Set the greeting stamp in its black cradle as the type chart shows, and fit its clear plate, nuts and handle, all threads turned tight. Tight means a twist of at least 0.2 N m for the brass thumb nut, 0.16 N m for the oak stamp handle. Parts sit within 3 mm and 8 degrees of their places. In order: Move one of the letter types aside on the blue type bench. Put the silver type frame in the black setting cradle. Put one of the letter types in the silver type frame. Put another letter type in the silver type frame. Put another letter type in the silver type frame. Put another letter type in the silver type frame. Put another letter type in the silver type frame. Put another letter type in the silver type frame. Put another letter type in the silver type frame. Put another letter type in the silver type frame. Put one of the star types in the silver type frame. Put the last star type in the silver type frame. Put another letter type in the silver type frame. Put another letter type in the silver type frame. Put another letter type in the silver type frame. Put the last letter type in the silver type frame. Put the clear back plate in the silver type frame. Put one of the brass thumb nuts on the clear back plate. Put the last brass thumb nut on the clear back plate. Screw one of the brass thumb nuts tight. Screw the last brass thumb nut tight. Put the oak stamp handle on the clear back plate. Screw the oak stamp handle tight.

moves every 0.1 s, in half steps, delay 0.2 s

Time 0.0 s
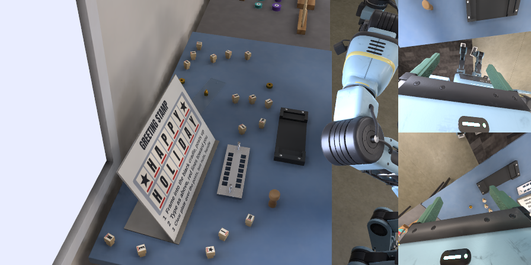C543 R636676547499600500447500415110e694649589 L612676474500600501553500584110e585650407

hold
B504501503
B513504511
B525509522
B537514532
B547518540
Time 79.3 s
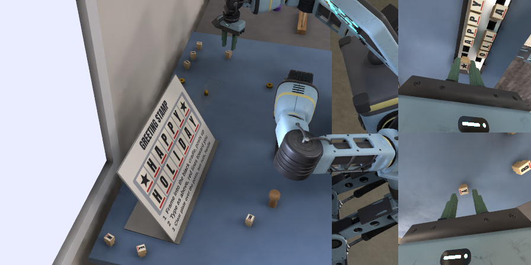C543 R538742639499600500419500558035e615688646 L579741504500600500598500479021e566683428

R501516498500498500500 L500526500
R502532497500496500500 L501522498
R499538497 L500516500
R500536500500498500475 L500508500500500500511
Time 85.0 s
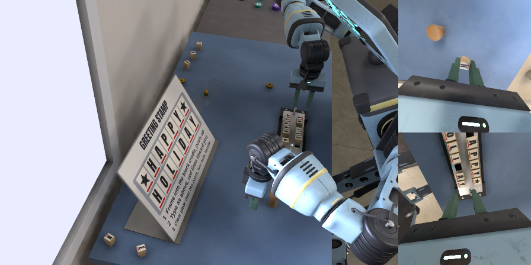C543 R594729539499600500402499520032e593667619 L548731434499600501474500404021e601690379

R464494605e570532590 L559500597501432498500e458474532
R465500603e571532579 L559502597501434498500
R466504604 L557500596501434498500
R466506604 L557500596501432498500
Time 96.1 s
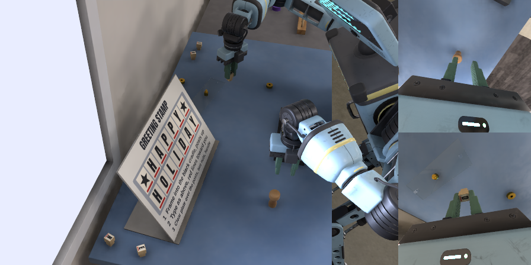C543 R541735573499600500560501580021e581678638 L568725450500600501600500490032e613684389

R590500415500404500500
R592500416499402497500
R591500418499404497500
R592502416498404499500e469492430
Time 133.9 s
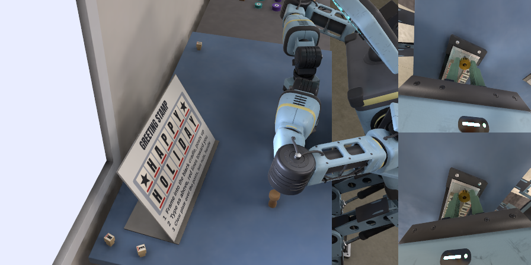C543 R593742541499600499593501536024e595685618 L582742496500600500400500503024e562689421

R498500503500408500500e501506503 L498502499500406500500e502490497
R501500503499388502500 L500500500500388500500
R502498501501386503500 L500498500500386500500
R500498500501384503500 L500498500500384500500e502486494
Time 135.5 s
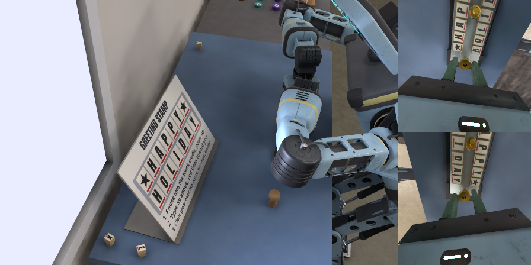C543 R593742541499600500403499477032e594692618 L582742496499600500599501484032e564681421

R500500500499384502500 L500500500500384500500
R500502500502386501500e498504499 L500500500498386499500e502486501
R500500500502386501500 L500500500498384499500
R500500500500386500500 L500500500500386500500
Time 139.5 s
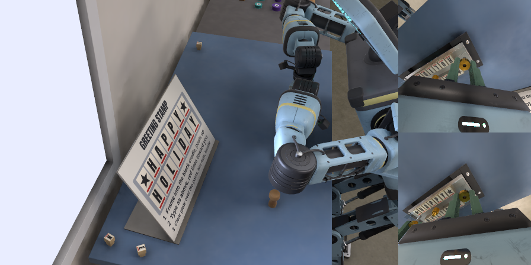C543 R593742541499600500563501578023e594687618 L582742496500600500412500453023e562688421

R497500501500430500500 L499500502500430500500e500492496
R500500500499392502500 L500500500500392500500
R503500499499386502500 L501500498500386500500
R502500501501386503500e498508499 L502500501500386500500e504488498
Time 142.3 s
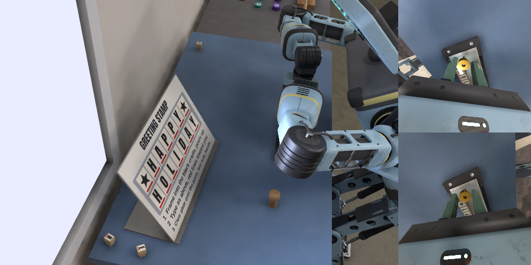C543 R593742541499600499595501470024e593698617 L582742496500600500424500565024e565673422

R500502500498606499500 L499500502500608500500
R500500500498566499500 L500500500500566500500
R500500500500524500500 L500500500500522500500
hold
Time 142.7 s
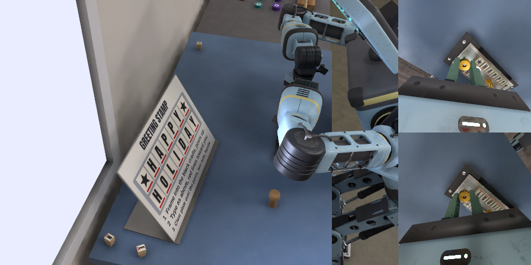C543 R593742541499600500556500417024e594696618 L582742496500600500480500598023e564676422

hold
R500500500500548500500 L500500500502548501500e502496497
R500500500500596500500 L500500500502598501500
R500500500498614499500e502488501 L500500500500614500500
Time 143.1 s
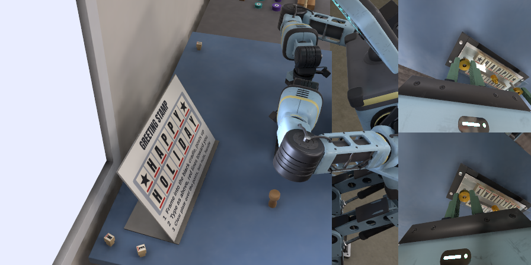C543 R593742541499600500547500412023e594696618 L582742496500600500490500600023e564676421

R500500500498614499500 L500500500500614500500
R500502500499614497500 L500500500502616501500
R500500500498614499500 L500500500502614501500e499508497
R500500500498616499500 L500500500500614500500
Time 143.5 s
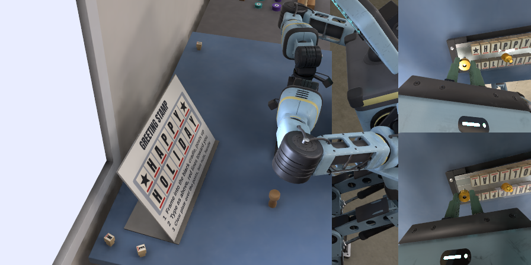C543 R593742541499600500460499408023e594694618 L582742496500600500573500569023e564680421

R498502499499614497500e501492503 L498500499500614500500
R498500499498616499500 L498500499500616500500e498512499
R498500499500616500500 L498500499502616501500
R500502500499616497500 L497500501502616501500e499506497
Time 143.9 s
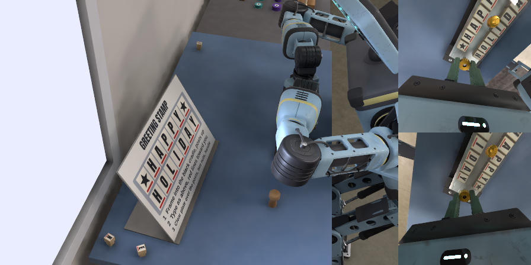C543 R593742541499600499407499462023e594693618 L582742496500600500600500499023e563681421

R498502499498614499500 L497500501502614501500
R498502499498616499500 L497500501502614501500
R498502499498616499500e501490498 L497500501502616501500e499510497
R498502499498614499500 L496500502502616501500
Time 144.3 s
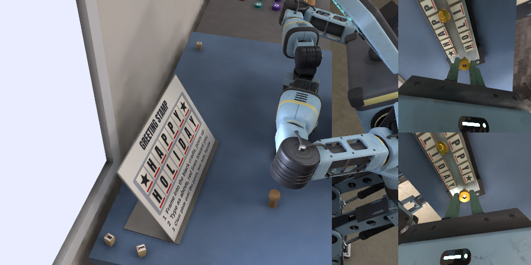C543 R593742541499600500412499547023e594691618 L582742496500600500563500422023e563683421

R497502501498616499500 L496500502502616501500
R497502501498616499500e502490501 L496500502502614501500e499510497
R497502501498614499500 L496500502502614501500
R497502501498614499500 L496500502503614499500e500506496
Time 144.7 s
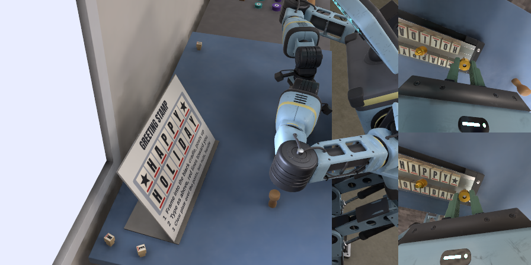C543 R593742541499600500481500598023e594689618 L583742496500600500479500402023e563686421

R497502501498614499500 L497500505503614499500
R497502501498616499500e503486502 L497500505503616499500
R499502502498598499510 L498500503503598499510
R499502502499518502509 L498500503502516501509
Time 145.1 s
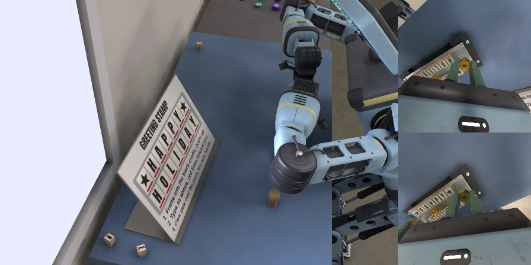C543 R593742541499600500563500577023e594687618 L582742496500600500412500453023e562688421

R499500502499432502500 L498500503502432501500e501492498
R500500500500392500500 L502500501501394498500
R500500500500384500500 L501500498501386498500e504488498
R498500499499384502500 L500500500500384500500
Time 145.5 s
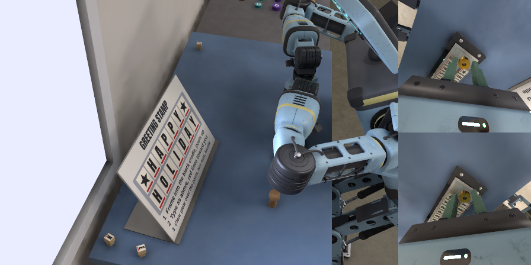C543 R592742541499600499574501567032e594686618 L582742496499600500406500467032e562688421

R500500500499386502500 L500500500498384499500
R502500501501386503500e499504497 L500500500498386499500e499490502
R500500500501384503500 L500500500500386500500
R500500500500384500500 L500500500500384500500
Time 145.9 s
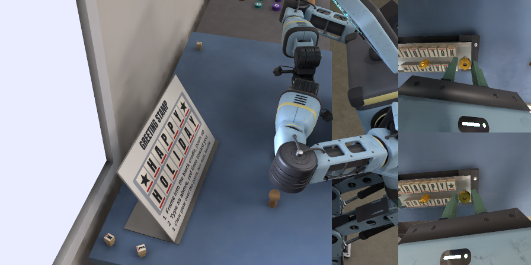C543 R593742541499600499485501599032e594689618 L582742496500600500476500403032e563686421

R500500500500386500500 L500500500498384499500e501490503
R500500500499386502500 L500500500498386499500
R500500500501384503500 L500500500500384500500e503486499
R500500500502386501500 L500500500500386500500
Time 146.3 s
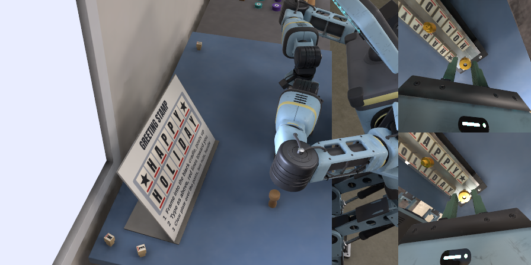C543 R593742541499600499420500561032e594691618 L582742496500600500550501413032e563684421

R500500500500386500500e498504499 L500500500500386500500e499486502
R500500500500386500500 L500500500500386500500
R500500500499384502500 L500500500498384499500
R500500500499386502500 L500500500498384499500e502484501
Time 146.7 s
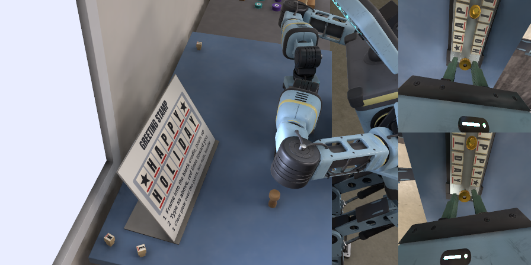C543 R592742541499600499406499467032e594693618 L582742496499600501600501494032e564681421

R500500500502386501500e498502499 L500500500500386500500
R500500500502384501500 L500500500500386500500
R498500499499392502500 L500500500500394500500
R500500500500434500500 L500500500501434498500
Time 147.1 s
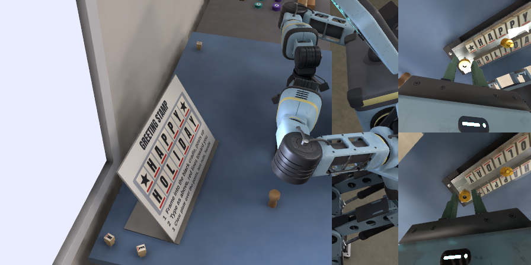C543 R593742541499600499456499410032e594695618 L582742496499600500576500566032e564678421

L500500500501476498500
R500500500500498500500 L500500500500496500500
hold
R500500500500492500500 L500500500500494500500
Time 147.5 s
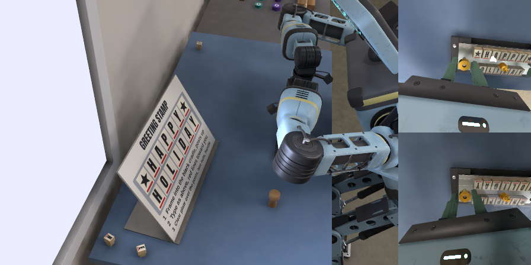C543 R593742541499600500506500400032e594696618 L582742496500600501533499594032e564678421

R500500500500452500500 L500500500500452500500
R500500500501408503500e500500500 L501500498500408500500e503486502
R500500500501388503500 L500500500498388499500
R500500500500386500500 L500500500498386499500
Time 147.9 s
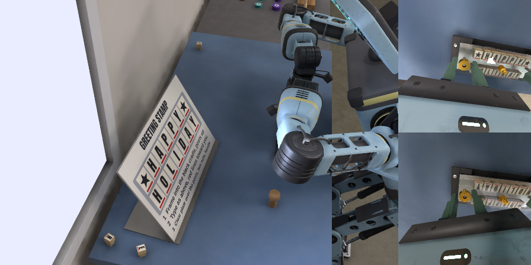C543 R593742541500600499521499402032e594697618 L582742496500600501518499598032e564678421

R498500499500386500500 L500500500500386500500e504484500
R500500500502402501481 L500500500500402500481
R503500499500482500500e500494500 L500498500500484500500
R500500500500568500500 L500500500500570500500
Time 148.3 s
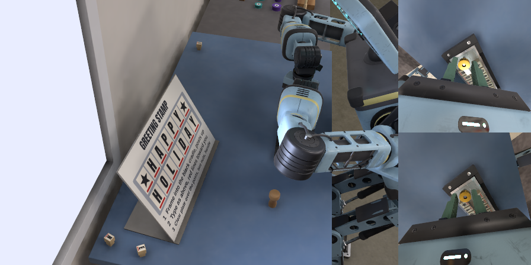C543 R592742541499600499592500461032e593698617 L582742496500600501430499571032e565674422

R497500501500608500500 L499500502502608501500e498510496
R499500502500616500500 L499500502502614501500
R500500500500616500500 L499500502502614501500
R500500500499616497500e502492501 L499500502502616501500e499512497
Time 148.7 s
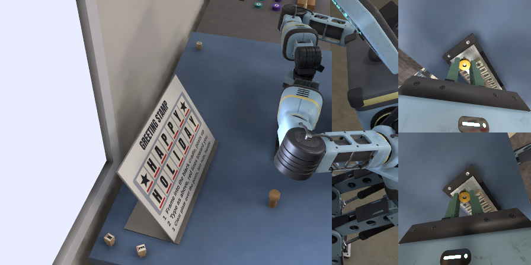C543 R593742541499600499572500430023e594697618 L582742496500600500462500592023e565675421

R500500500499614497500 L499500502502616501500
R500500500498614499500 L499500502502614501500
R500500500498614499500e501492503 L499500502502614501500e497510498
R498500499498616499500 L500500500501614498500
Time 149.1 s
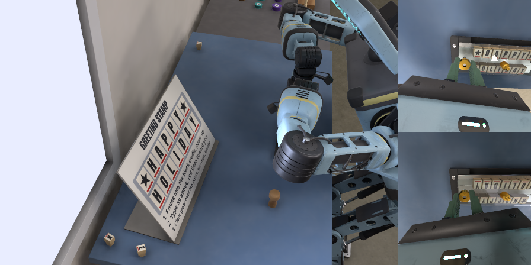C543 R593742541499600500491500400023e594695618 L582742496500600500547500588023e564678422

R498500499498616499500 L498500499500614500500
R498500499498614499500e502492504 L498500499502614501500e501510498
R498500499498614499500 L497500501502616501500
R500502500498616499500 L497500501502616501500e500506500
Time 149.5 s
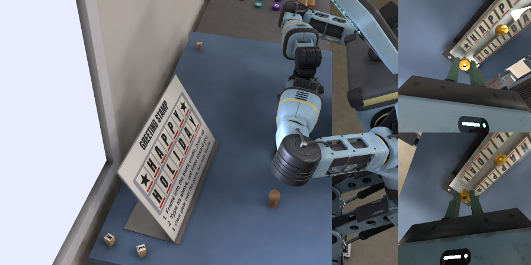C543 R593742541499600500412499452023e594693618 L582742496500600500599500510023e563681421

R498502499498614499500 L497500501502614501500
R498502499498614499500 L497500501502614501500
R498502499498616499500e502488504 L497500501502616501500e499510497
R498502499498614499500 L497500501502614501500
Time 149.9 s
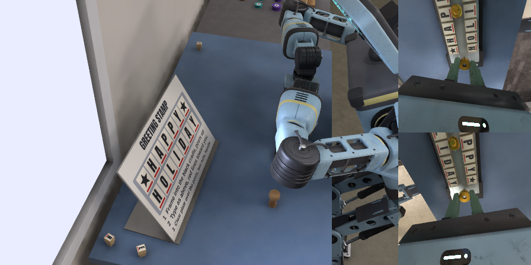C543 R593742541499600500404499527023e594692618 L582742496500600500578500438023e563683421

R498502499498614499500 L497500501502614501500
R498502499498614499500 L497500501502614501500e499506497
R498502499498614499500 L497500501502614501500
R498502499498616499500e502490504 L496500502502616501500
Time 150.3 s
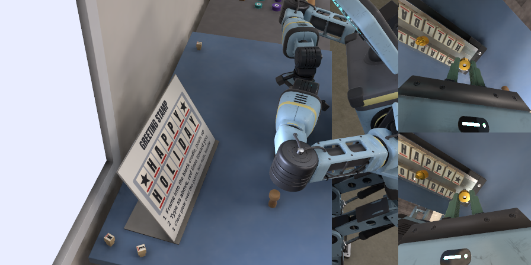C543 R593742541499600500460500592023e594690618 L582742496500600500502500400023e563686421

R498502499498616499500 L496500502502614501500
R498502499498616499500 L496500502503614499500e501504498
R498502499498614499500 L498500503503614499500
R498502499497598501510e503486502 L498500503502600501510
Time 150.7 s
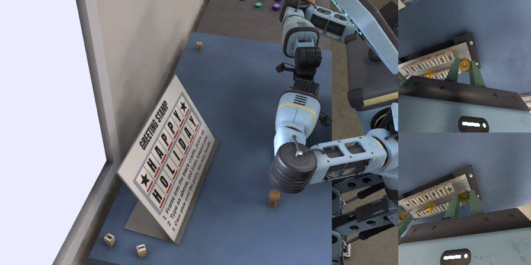C543 R593742541499600500555500584023e594687618 L582743496500600500418500443023e562688421

R498502499497518501509 L498500503502518501509
R499500502500432500500 L499500502501432498500
R500500500500392500500 L500500500501392498500e502492497
R500500500499384502500 L501500498500384500500
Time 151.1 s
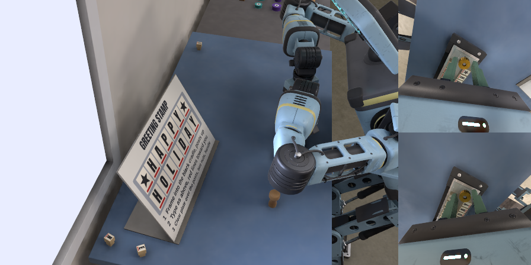C543 R592743541499600500586501552032e594686618 L582742496499600500401499485032e562688421

R500500500499384502500 L501500498498386499500e502486501
R502500501500384500500 L500500500498386499500
R500500500502384501500 L500500500500384500500
R500500500501394503500e499506502 L500500500500392500500e498490499
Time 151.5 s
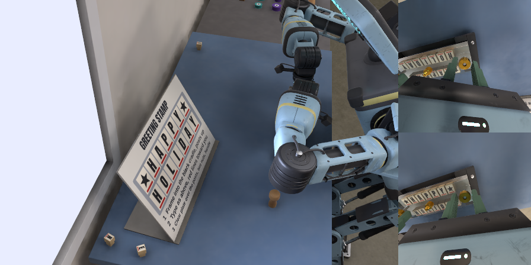C543 R592743541499600499518501598032e594689618 L582743496500600500445500416032e563687421

R500500500499436502500 L500500500500434500500
R500500500500476500500
R500500500
L500500500500500500500
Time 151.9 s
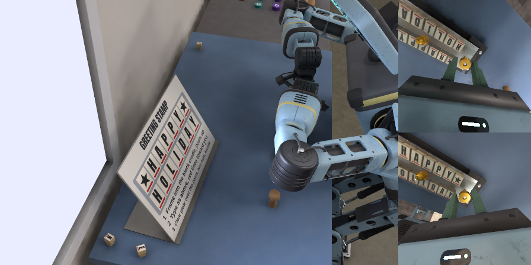C543 R593743541499600499448500586032e594691618 L582743496500600501515501401032e563685421

hold
hold
R500500500500452500500 L500500500500452500500
R500500500500404500500e500504500 L500500500500402500500
R500500500500386500500 L500500500500386500500
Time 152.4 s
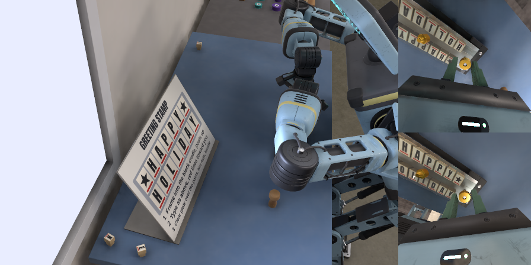C543 R593743541499600500447500585032e594691618 L582742496500600501516501401032e563685421

R500500500499384502500 L500500500498386499500e501484498
R500500500499386502500 L500500500499386497500
R500500500501386503500 L500500500500384500500
R500500500502386501500e498504499 L500500500500384500500
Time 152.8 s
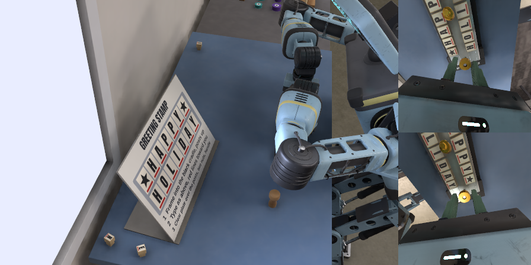C543 R593743541499600499402500521032e594692618 L582743496500600501582501443032e563683421

R500500500502384501500 L500500500500384500500e502488501
R500500500500384500500 L500500500498386499500
R500500500500386500500 L500500500498388499500e502486501
R498500499499386502500 L500500500500386500500
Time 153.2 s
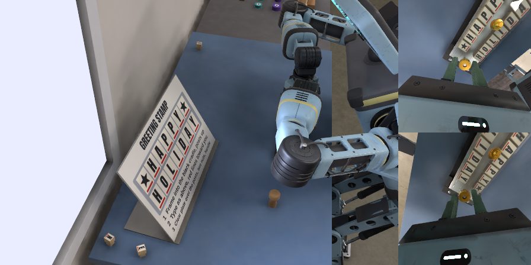C543 R593743541499600500422499437032e594694618 L582742496499600501596500528032e564681421

R500500500499386502500e501502498 L500500500500384500500
R500500500502386501500 L500500500500386500500
R500500500502384501500 L500500500500384500500e503486499
R500500500500386500500 L501500498501386498500
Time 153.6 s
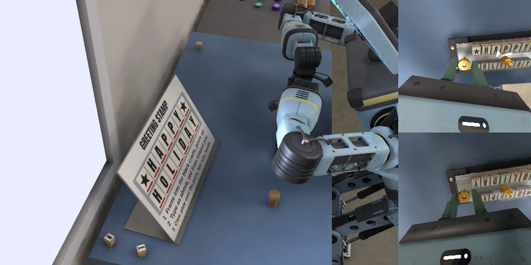C543 R593743541499600499498499400032e594696618 L582742496499600500541500591032e564678422

R500500500499386502500 L500500500501386498500
R500500500501386503500 L500500500498386499500e503482502
R500500500502400501481 L500500500498400499481
R500500500500482500500e500496500 L500500500500482500500
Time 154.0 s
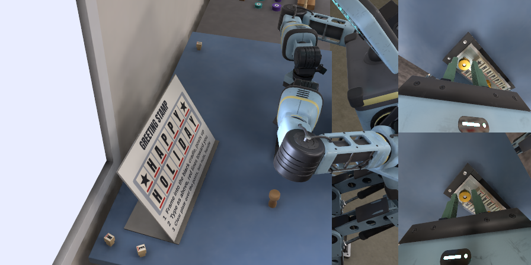C543 R592743541499600499576500435032e594697618 L582743496500600501455499589032e565676421

R500500500500570500500 L499500502502570501500
R499500502500610500500 L499500502502610501500
R500500500498616499500e502492501 L499500502502616501500e498510499
R500500500499614497500 L500500500502614501500
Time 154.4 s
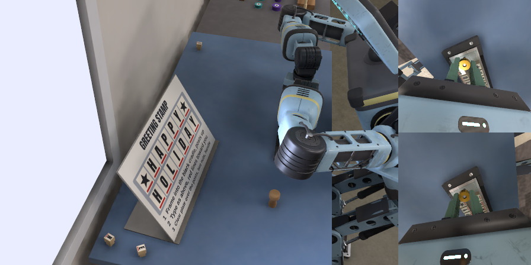C543 R593743541499600500578501438023e594697618 L582743496500600500452500588023e564676422

R500500500499614497500 L500500500502614501500
R500500500499616497500 L500500500502616501500e498512499
R500500500498614499500 L500500500502614501500
R500500500498614499500e502490501 L500500500502614501500
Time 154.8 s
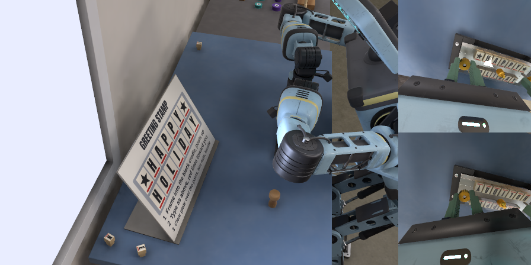C543 R592743541499600500513500401023e594696618 L582743496500600500526500596023e564678422

R501500498498616499500 L498500499500616500500e498512499
R501500498498616499500 L498500499500616500500
R498500499498614499500 L498500499500614500500e499506497
R498500499498614499500e502492501 L497500501500614500500
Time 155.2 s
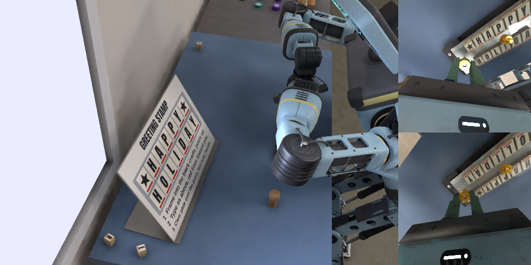C543 R593743541499600500432499427023e594694618 L582743496500600500591500541023e564680421

R498502499498616499500 L497500501502614501500
R498502499498616499500 L497500501502616501500
R498502499498616499500e502492501 L497500501502616501500
R496502500500618500500 L497500501502614501500
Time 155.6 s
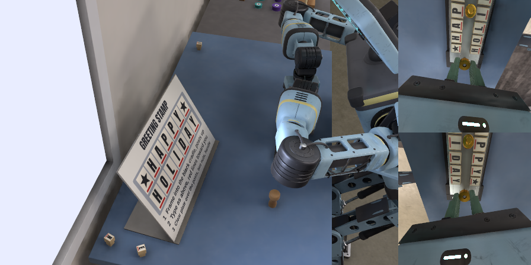C543 R593743541499600500400499505023e594693618 L582743496500600500590500456023e563682421

R497500501500618500500 L497500501502614501500e498506499
R497500501500618500500 L497500501502616501500
R499500502501616498500 L496502502502616501500e499506494
R499502502499618497500 L496502502502618501500
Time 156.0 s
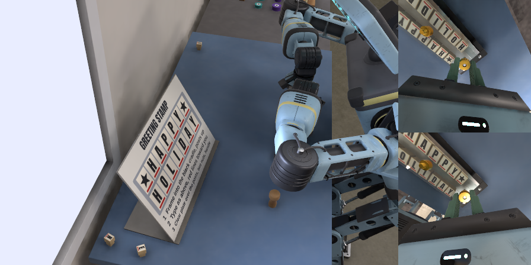C543 R593743541499600499440500580024e594691618 L582743496500600500524500403023e563685421

R499502502498616499500e503486502 L496502502502616501500
R499502502498616499500 L498502503502616501500
R499500502498610499500 L498500503502610501500
R500500500498568499500 L498500503502570501500
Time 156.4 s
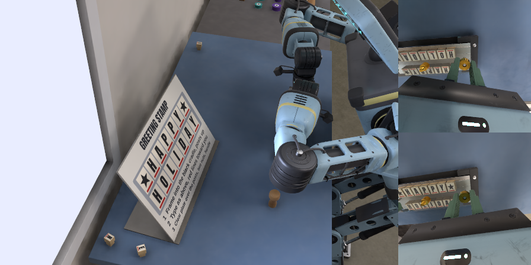C543 R593743541499600500523501597025e594689618 L582743496500600500441500419023e563687421

R501500498500524500500 L500500500500526500500
L501500498501506498500
Le502494497
hold
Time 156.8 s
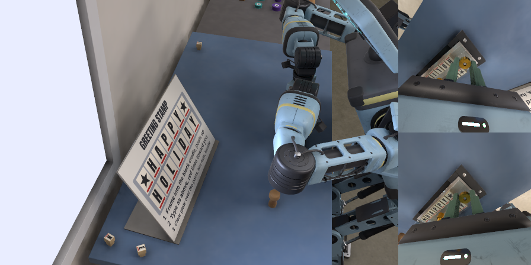C543 R593743541499600499569501572024e594688618 L582743496499600500409499459025e562689422

hold
R499500497500528500500 L499500497500530500500
R499500497498552499500e502488501 L499500497500554500500
R498500499498538499500 L498500499500538500500
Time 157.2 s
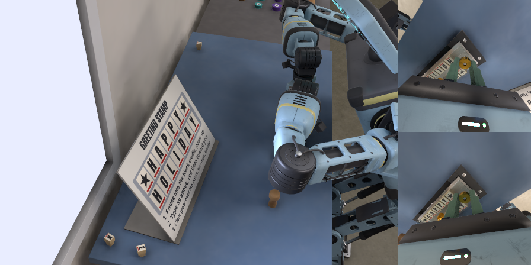C543 R593743541499600500569501572024e594688618 L582743496500600501408500460025e562688421

R497500501500516500500 L498500499500512500500
L497500501500502500500
hold
hold
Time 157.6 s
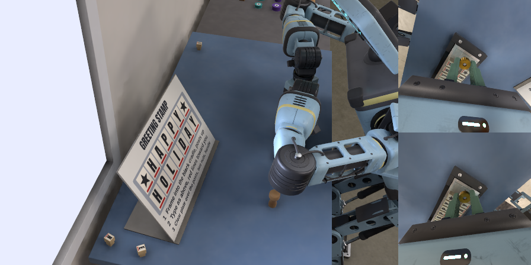C543 R593743541499600499584501554024e595687618 L582743496500600501401500485024e562689421

L497500501500528500500
L497500501500552500500
L498500499500538500500e500500500
hold
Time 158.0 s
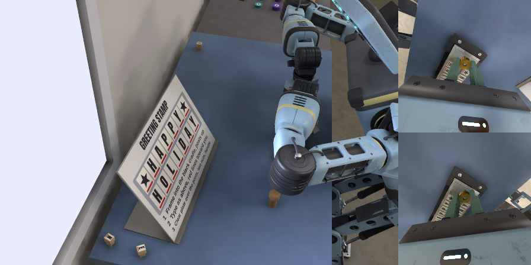C543 R593743541499600499585501553024e594687618 L582743496500600501400500499024e562690421

hold
hold
R498500499500504500514 L498500499499502502514
hold
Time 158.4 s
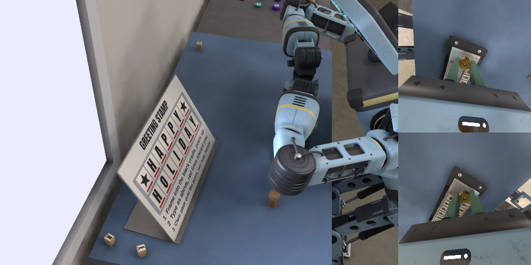C543 R593743541499600499585501553024e594687618 L582743496500600501400500510024e562689421

L498500499500502500500
R500500500
R500490500 L500490500
R500472500 L500472500
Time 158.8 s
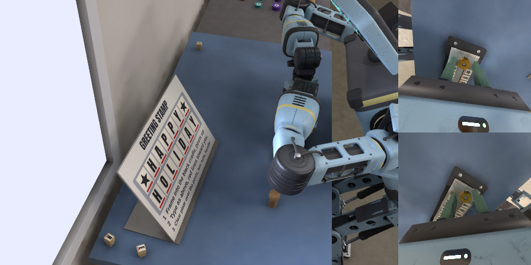C543 R592743541500600499585501552038e594687618 L582743496500600500401500511038e562689421

R499446509500500500540 L499458494500484500508
R498420525500500500540e509482508 L495450485500456500500e513464480
R496422554500500500540e541464550 L490460475500430500500e521464468
R490448593500500500540 L487482468500410500500
